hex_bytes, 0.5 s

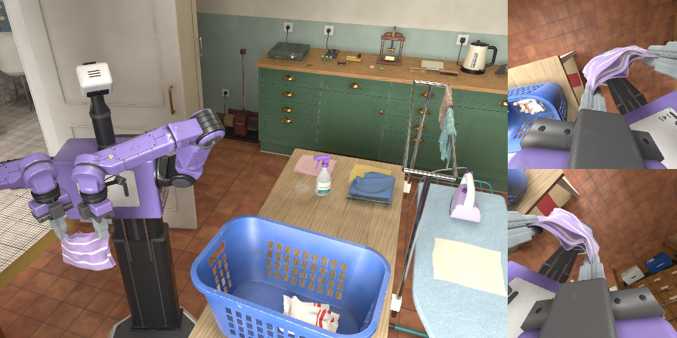R -550 785 925, 4 100 0, -70 3 -71, 4. L -435 786 926, -4 100 0, -71 -3 70, 4. Base. Camera 2032, 0 53 85, 100 1 0

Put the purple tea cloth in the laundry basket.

80A7F18058028027E4F787FB7FC7FA7FE7F97E0F7B970827AD8
